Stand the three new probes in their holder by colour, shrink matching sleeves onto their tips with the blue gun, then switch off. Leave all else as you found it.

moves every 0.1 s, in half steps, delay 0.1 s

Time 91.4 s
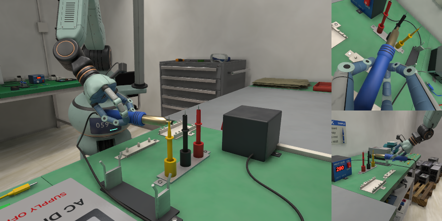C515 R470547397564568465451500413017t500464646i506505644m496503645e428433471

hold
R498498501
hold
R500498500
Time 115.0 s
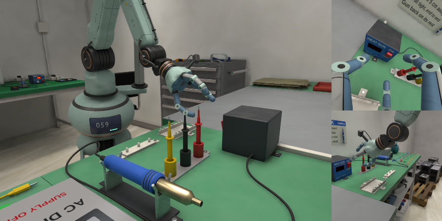C515 R526541422562555443432500427086t500448647i544525647m456525647e453431484

hold
hold
hold
hold
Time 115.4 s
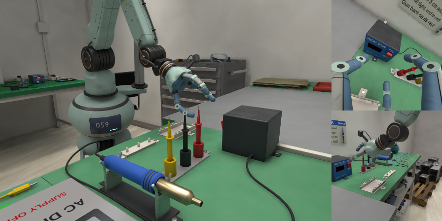C515 R526541422562555443432500427088t500448647i545526647m455526646e453431484

hold
hold
hold
hold
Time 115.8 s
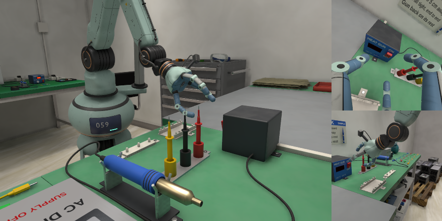C515 R526541422562555443432500427088t500448647i545526647m455526646e453431484

hold
hold
hold
hold
